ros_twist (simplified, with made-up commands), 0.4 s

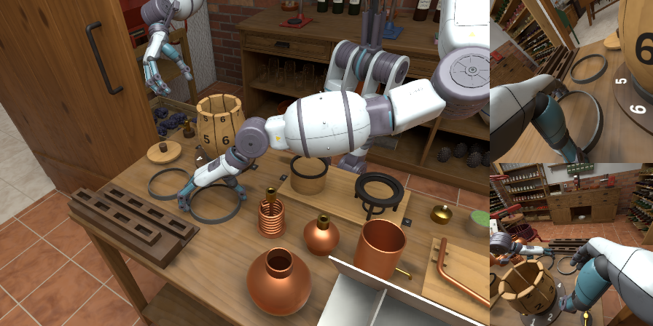R 622 -235 236, -21 58 -79, 96 26 -7, 80, tips 21 8 153, 29 108 154, 6 108 155. L 721 85 11, 2 -1 -100, -86 50 -2, 119, tips 21 23 145, 30 -138 146, 6 -140 146. Base. Camera 996 644 654, -44 -63 -64, -79 61 -6

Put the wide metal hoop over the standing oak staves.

right_twist: {linear: {x: 0.000, y: 0.000, z: 0.000}, angular: {x: 0.00, y: 0.00, z: 0.00}}
right_gripper: {position: 0.080}
right_thumb: {thumb_x: 0.000, thumb_y: 0.000, thumb_z: 0.000}
right_index: {index_x: 0.000, index_y: 0.000, index_z: 0.000}
right_middle: {middle_x: 0.000, middle_y: 0.000, middle_z: 0.000}
left_twist: {linear: {x: 0.000, y: 0.002, z: 0.008}, angular: {x: 0.00, y: 0.00, z: 0.00}}
left_gripper: {position: 0.119}
left_thumb: {thumb_x: -0.001, thumb_y: -0.020, thumb_z: 0.005}
left_index: {index_x: 0.000, index_y: 0.016, index_z: 0.007}
left_middle: {middle_x: 0.000, middle_y: 0.011, middle_z: 0.007}
cmd_vel: {linear: {x: 0.000, y: 0.000}, angular: {z: 0.000}}
